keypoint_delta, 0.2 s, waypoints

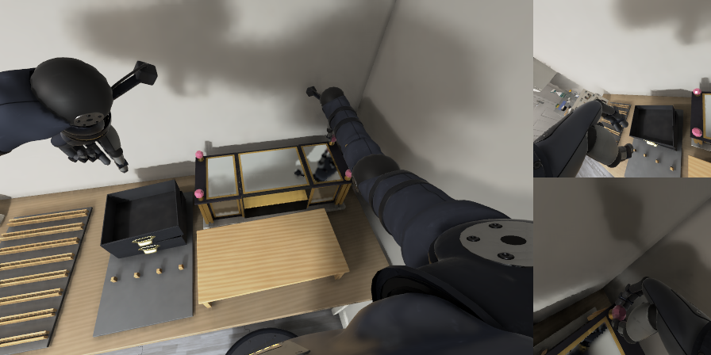R 251 622 680, -8 99 -6, 79 10 60, 21, tips 15 29 124, 24 66 125, 5 65 125, -10 43 56, -22 41 51. L -297 352 316, 0 100 -1, 82 0 -57, 29, tips 15 -25 124, 24 -68 125, 7 -69 125, -10 -40 66, -21 -39 60. Base. Head -25 52. Camera 826, 0 79 62, 100 0 0

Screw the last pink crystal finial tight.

R500499501499500493502501503t500498500i500502500m500502500r500500500l501499501 L500500500504500497497500502t500500500i500500500m500500500r500500500l500500500 B500500500
